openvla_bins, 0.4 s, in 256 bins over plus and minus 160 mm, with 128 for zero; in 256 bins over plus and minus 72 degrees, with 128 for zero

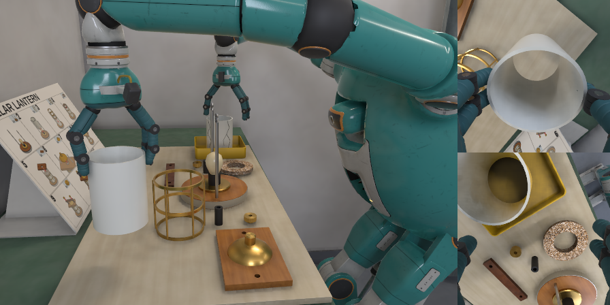R -9 -127 1128, -1 95 32, 92 13 -36, 120, tips 0 -69 145, 12 68 147, -12 68 147. L -179 11 570, -1 95 32, -80 18 -57, 84, tips 0 54 146, 12 -47 147, -12 -47 147. Base. Camera 403, 1 -95 -31

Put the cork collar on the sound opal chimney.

145 185 89 128 128 128 242 128 128 128 128 128 128 128 128 128 147 86 170 128 128 128 140 128 128 128 128 128 128 128 128 128 128 128 128
